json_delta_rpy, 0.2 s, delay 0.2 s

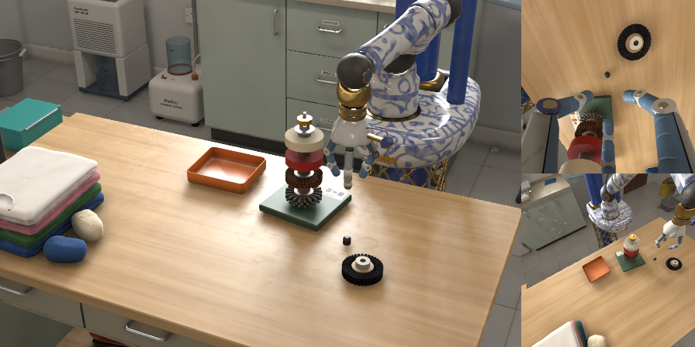R 577 52 187, 0 -1 -100, 71 -71 0, 49, tips 0 -33 147, 28 16 147, -28 17 147. Base. Camera 2023 522 1105, -77 -37 -52, -42 91 -2

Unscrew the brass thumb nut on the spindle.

{"arm": {"position": {"x": -6.1, "y": -10.1, "z": 44.4}, "rotation": {"roll": 0.0, "pitch": -0.1, "yaw": -20.9}}}
